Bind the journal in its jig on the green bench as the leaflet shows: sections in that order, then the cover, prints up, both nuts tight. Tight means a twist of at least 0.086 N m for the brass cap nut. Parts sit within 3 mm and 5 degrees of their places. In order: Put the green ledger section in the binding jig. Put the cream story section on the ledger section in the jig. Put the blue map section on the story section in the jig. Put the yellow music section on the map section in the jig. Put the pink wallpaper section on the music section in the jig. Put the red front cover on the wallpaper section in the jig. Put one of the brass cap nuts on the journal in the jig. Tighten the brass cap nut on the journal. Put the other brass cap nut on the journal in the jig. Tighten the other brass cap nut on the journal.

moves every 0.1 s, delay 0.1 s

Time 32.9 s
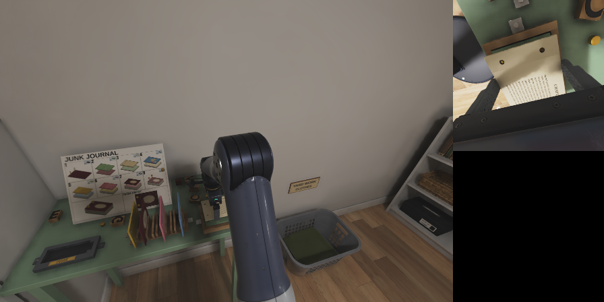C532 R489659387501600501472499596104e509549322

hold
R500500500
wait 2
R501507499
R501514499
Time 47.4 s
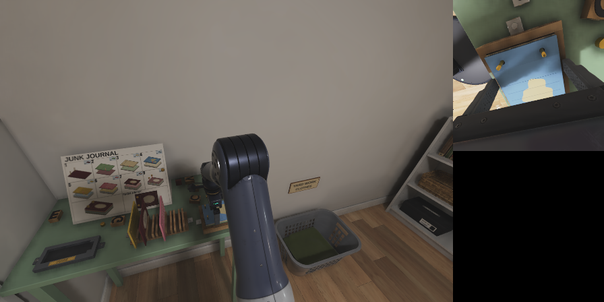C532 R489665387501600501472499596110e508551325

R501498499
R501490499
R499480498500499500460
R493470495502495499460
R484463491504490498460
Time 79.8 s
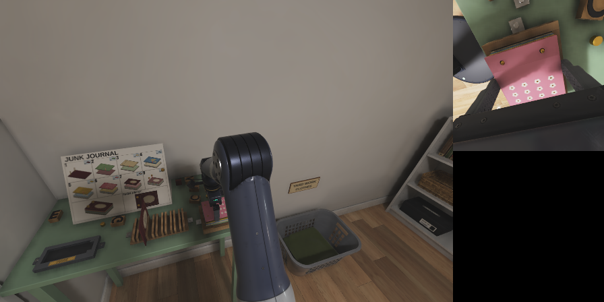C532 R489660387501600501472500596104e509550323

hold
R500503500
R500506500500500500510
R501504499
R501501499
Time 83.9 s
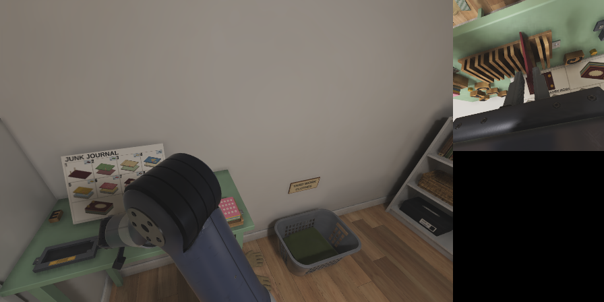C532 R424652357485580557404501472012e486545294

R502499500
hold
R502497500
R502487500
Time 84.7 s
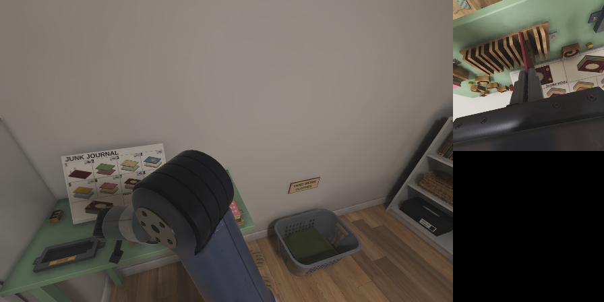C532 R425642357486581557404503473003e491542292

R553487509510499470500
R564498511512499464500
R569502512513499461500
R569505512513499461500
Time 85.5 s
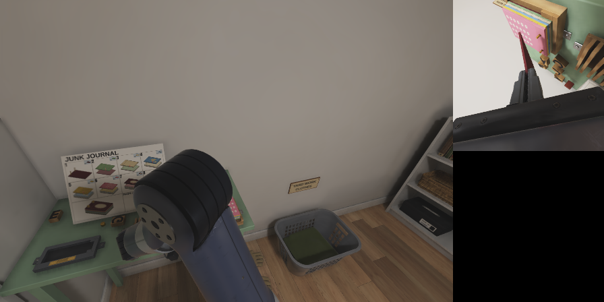C532 R474638366547541578450585485003e488544295

R557519509510499470500
R545524506507499477500
R532527504505499484500
R518524502503500491500
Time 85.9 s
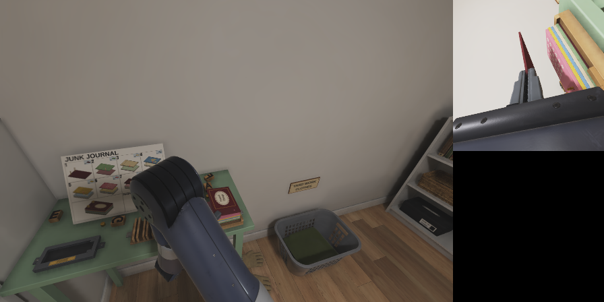C532 R497646369556507582491600497003e476558312

R508518501501500496500
R503509499
R502503499
hold
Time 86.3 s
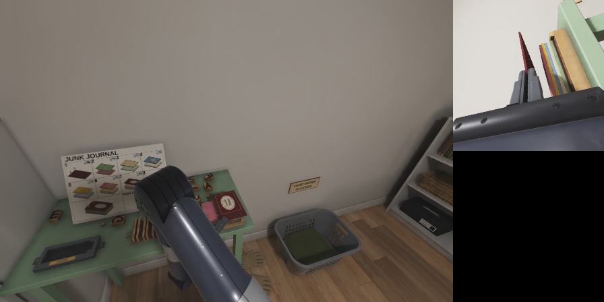C532 R502653370556500583500600500003e471569320

hold
R501507500
R501515500
R501515500
R501511500500501500519
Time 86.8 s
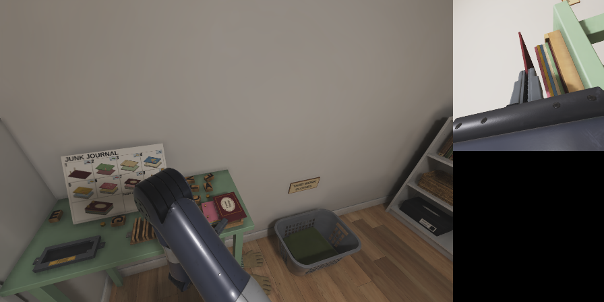C532 R502658370556500583500600500003e468574322

R501506500
hold
hold
R500500498
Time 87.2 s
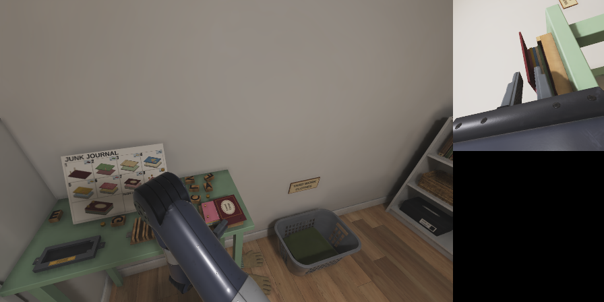C532 R502660370557500582500600500022e467575323

R495500490
R490498482499500501540
R489488481495503506540
R492479485490506514540
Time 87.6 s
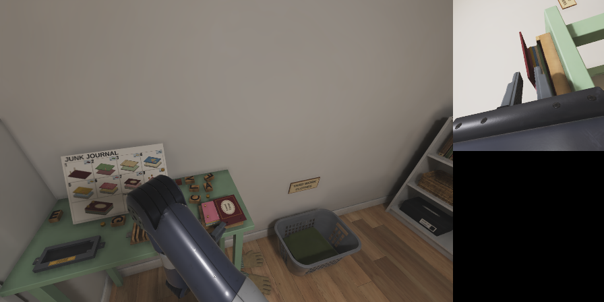C532 R500660366557501582500600499023e465575319

R499476493484508522540
R504476501479510527540
R509482509478512528540
R511488515478512529540
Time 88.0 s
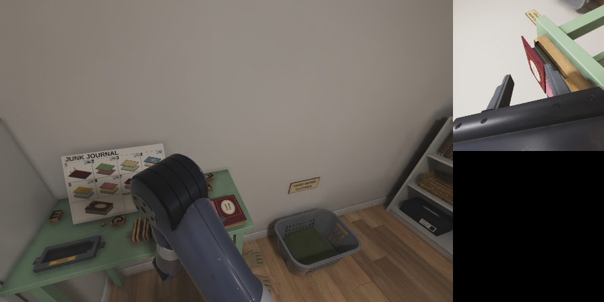C532 R498650363561536571470593479059e484549305

R513494520477512530540
R513499523477512530533
R512504523478512529500
R511508522479511529500
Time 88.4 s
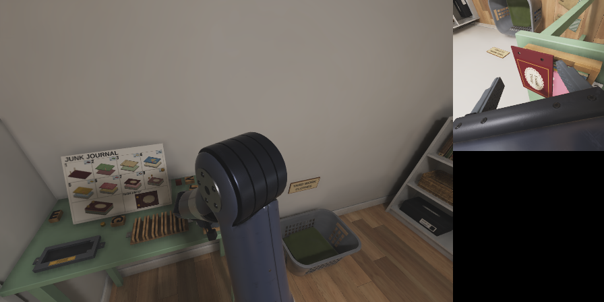C532 R503648371545580540429559462095e508539300

R509512519480510528500
R506513515482509525500
R503511510486507518500
R501508506491504512500
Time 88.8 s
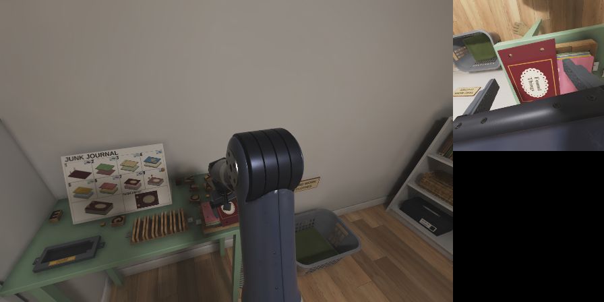C532 R507652379511599508407513465110e516541310

R500504502496502506500
R501501499
hold
hold
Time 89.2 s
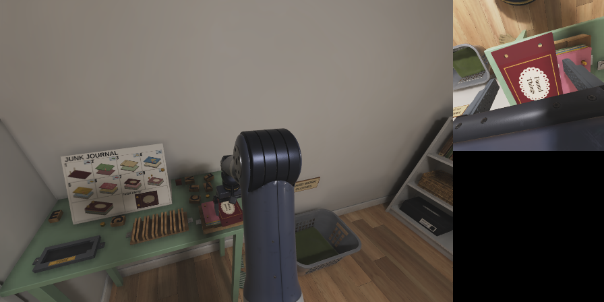C532 R507655381500600499405500468110e518544316

hold
hold
R500500499
R499500498
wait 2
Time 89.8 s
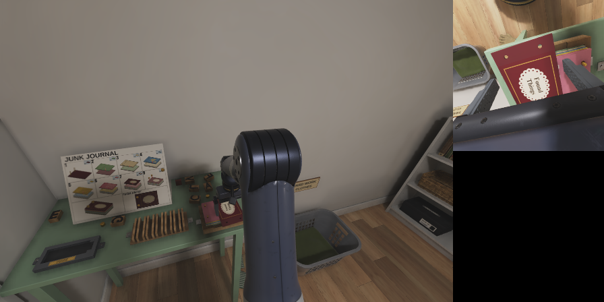C532 R507655381500600499405500468110e518544315

hold
R501506501
R501513502
R501515501499500500500
R501511500
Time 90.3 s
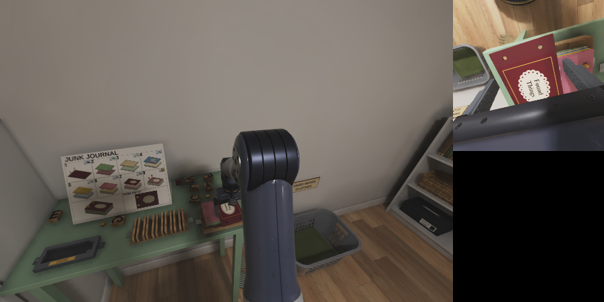C532 R507658381500600499405500468110e518545317

R500507499
R500502499501500500482
hold
R501500500500500500500
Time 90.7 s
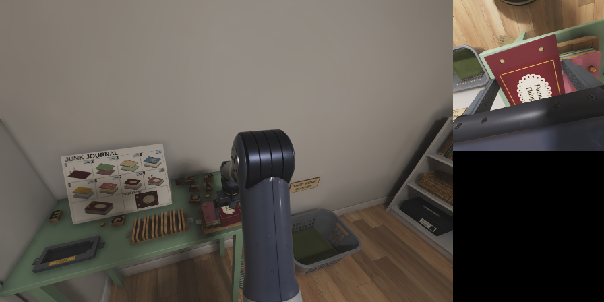C532 R507661381500600499405500468105e517546319

hold
R500499500500501500500
R498494500500508500500
R496488501500517500500
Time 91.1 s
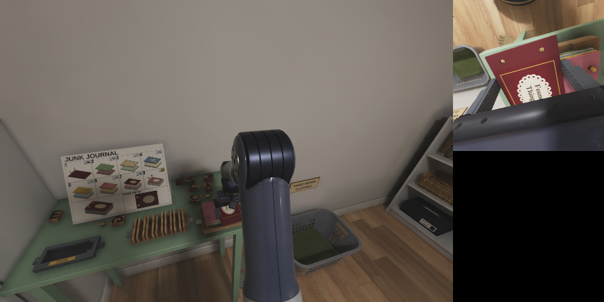C532 R507661381500600499405500469104e518546319

R493487503500529500500
R490490505500539500500
R488494506501544500500
R487497507501546500500
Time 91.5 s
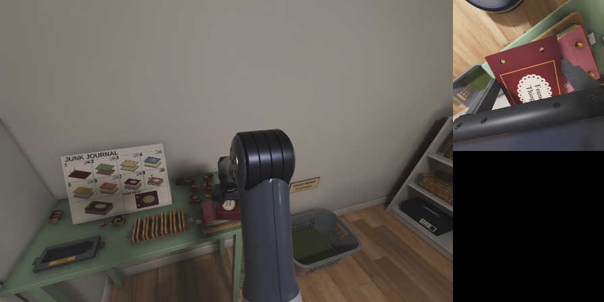C532 R504657383500600499400500510104e517545318

R486500507501547501500
R486500507501546501500
R487500506500545501500
R488500506500541500500
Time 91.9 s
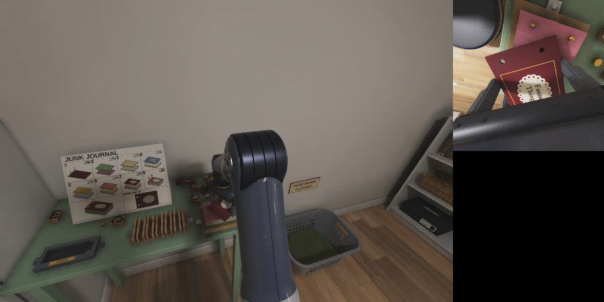C532 R497656386500600500436500577104e513547320

R491500504500530500500
R494499502501519500500
R498499501501510500500
hold
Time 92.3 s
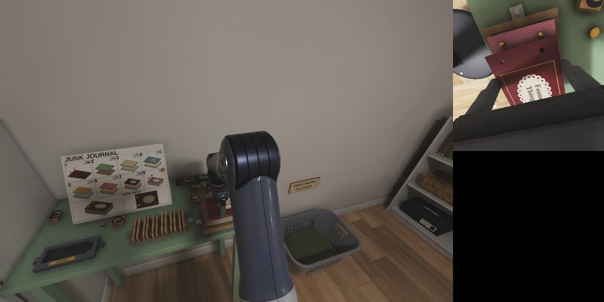C532 R494656388500600500470500595104e512548321

hold
hold
R499500499
R497500498
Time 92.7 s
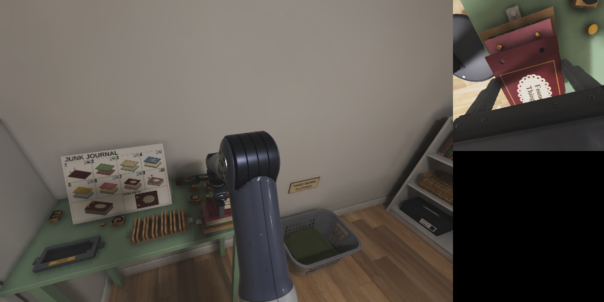C532 R493656388500600500473500596104e512548322

R495500498
R495500498
R495500498
R495500498
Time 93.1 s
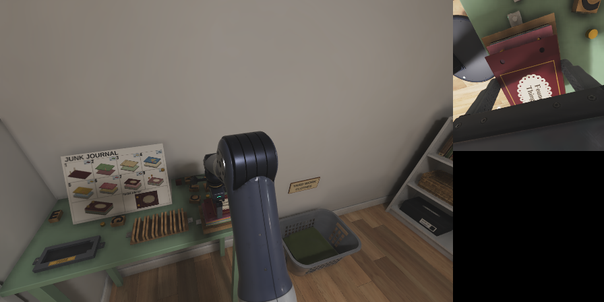C532 R491657388500600500473500596104e511548321

R495501498499499500500
R496501498
R497501498
R498502498
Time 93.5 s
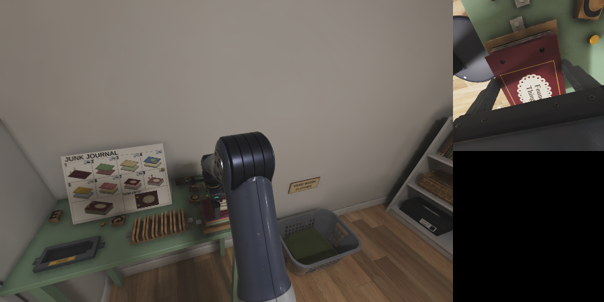C532 R489657387500600499472501596104e510549322

R500504499
R501505500
R500499499
R500496499
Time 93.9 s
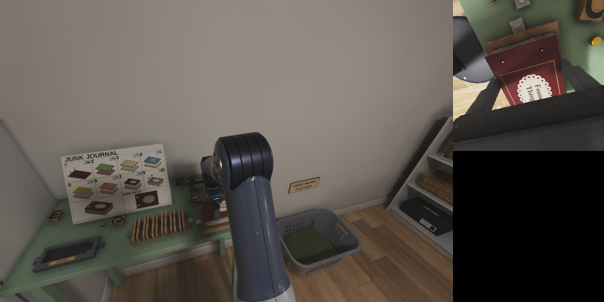C532 R489659387500600499472501596104e509549323

hold
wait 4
R501499500
R501497500
hold
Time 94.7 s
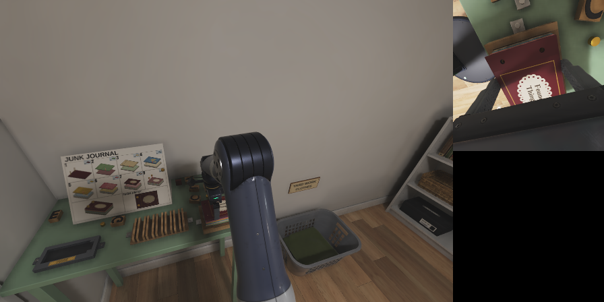C532 R489658387500600500472501596104e510549322

R502499499
R502501499
R501503499
R500505499
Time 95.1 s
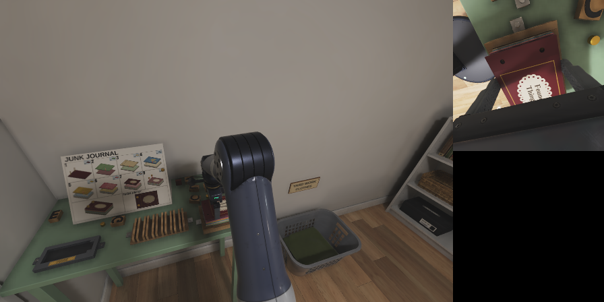C532 R489658387500600500472501596104e510549322

R500505500
R501505500
hold
R501501499
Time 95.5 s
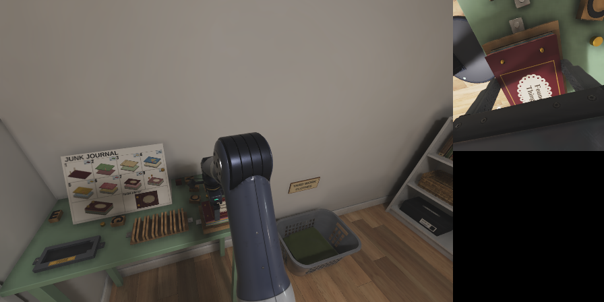C532 R489660387500600499472501596104e509550323

hold
hold
R500499499500500500510
hold
hold
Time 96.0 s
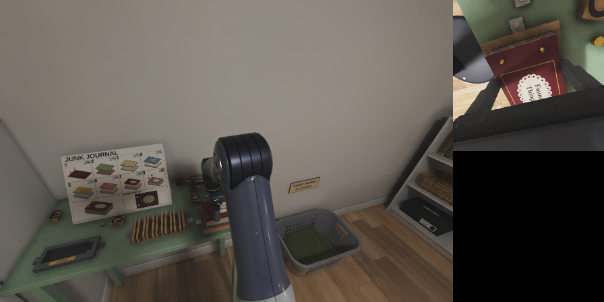C532 R489661387500600499472501596110e509550323

R501495500
R501489500501499500460
R500483502501491499460
R499481505500479497460
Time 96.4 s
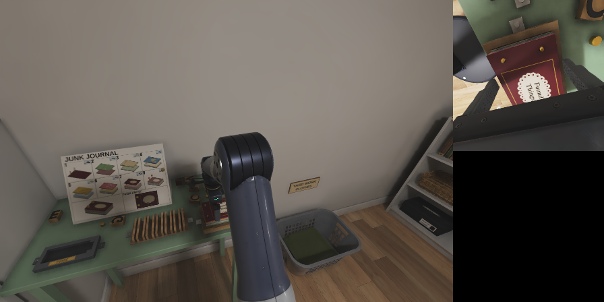C532 R489659387500600500471500596108e510549322

R496485514500465494460
R494493523500454491460
R491498529498449490460
R490500532496449490464
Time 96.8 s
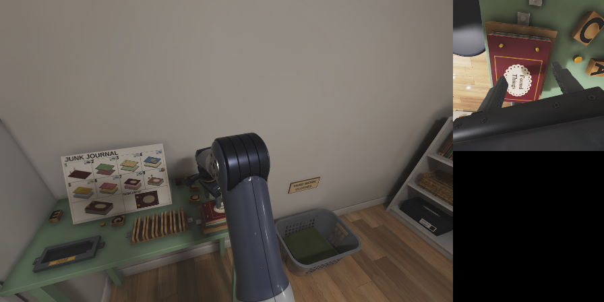C532 R487653393508600502429504571071e507551324

R490502533495449489500
R490502533493448488500
R491503530492450488500
R492505527490450489500
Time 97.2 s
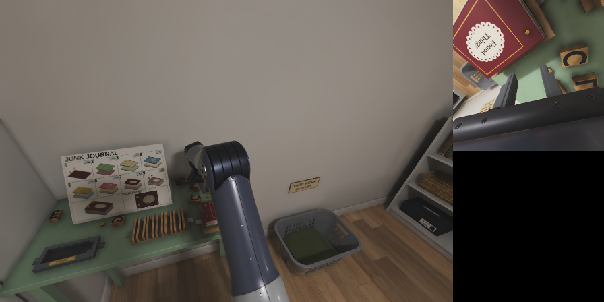C532 R483653408522597505402522500036e500561333

R495508520488451488500
R498512514487451487500
R499516508485451486500
R501519503484452486500
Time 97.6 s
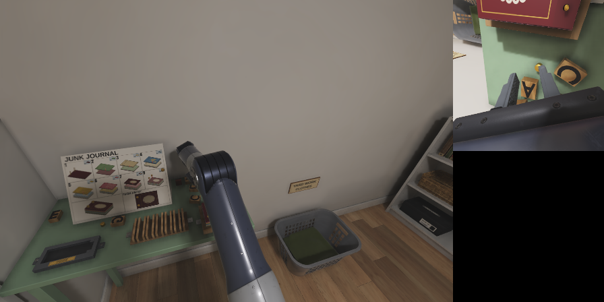C532 R480657417534594509435530430035e494572340

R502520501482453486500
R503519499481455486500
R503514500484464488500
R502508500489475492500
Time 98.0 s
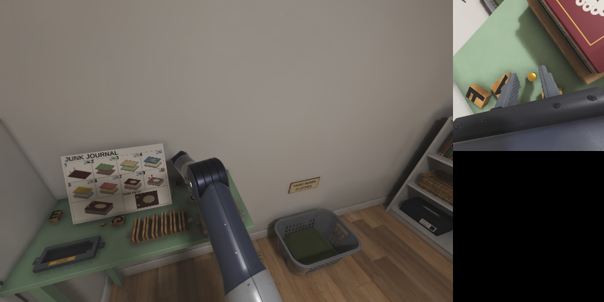C532 R481666418546588512503512401035e489579343

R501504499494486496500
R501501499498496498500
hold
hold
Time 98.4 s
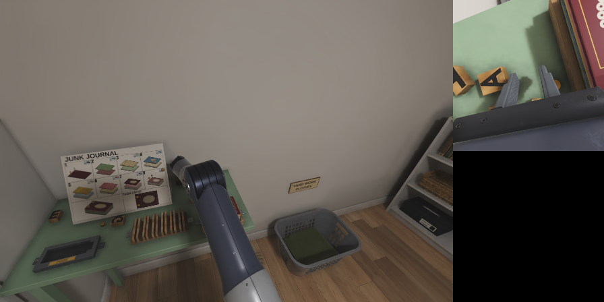C532 R481668418550586514527500404035e488581343

hold
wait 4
R501489499
R498480498
R487475495
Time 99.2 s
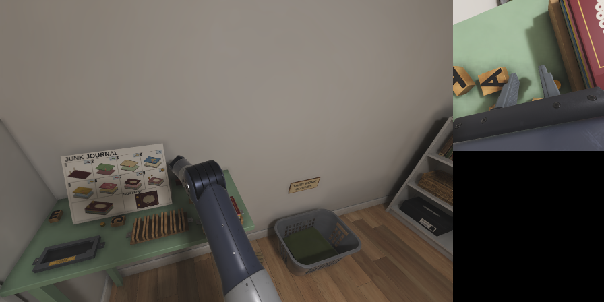C532 R481667418550586514526500404035e488580343

R475474492
R469477490
R469483491
R477489493
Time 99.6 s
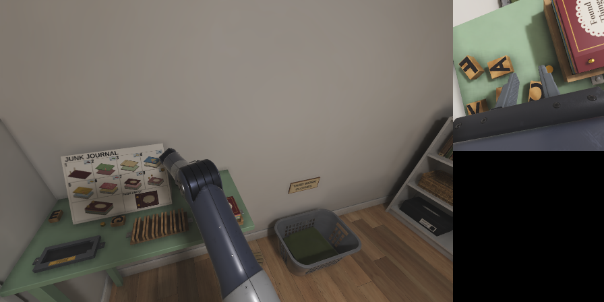C532 R472656416550586514527500404035e484578339

R486493495
R495497497
hold
R501499500
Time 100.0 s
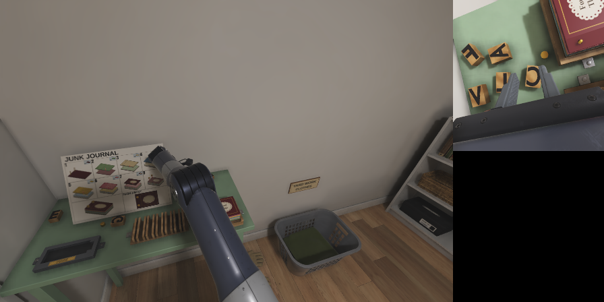C532 R464653414550585514526500404035e481579338

R501499500
R502499499
R504495498
R508492497501502502500
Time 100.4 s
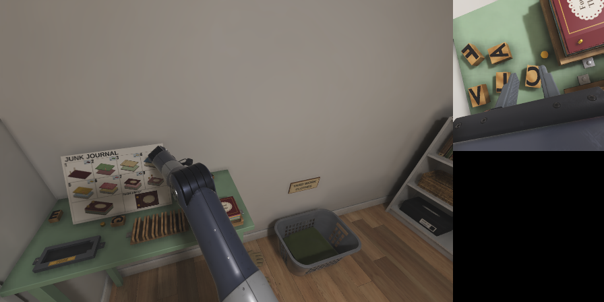C532 R464653414550585514526500404035e481579338

R513499496505511506500
R517510494509521511500
R518516492512533516500
R518518491513544521500
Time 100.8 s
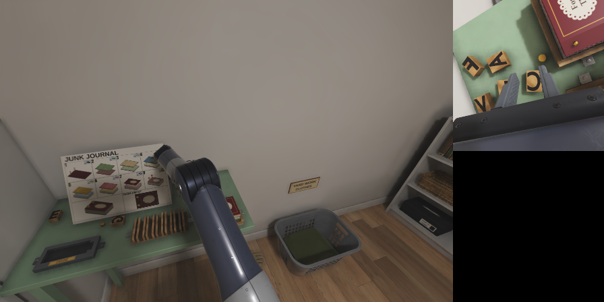C532 R469654412545589512510509401035e485574337

R516519492512549522500
R513520493509550521500
R509519494505550520500
R507517495503549519500
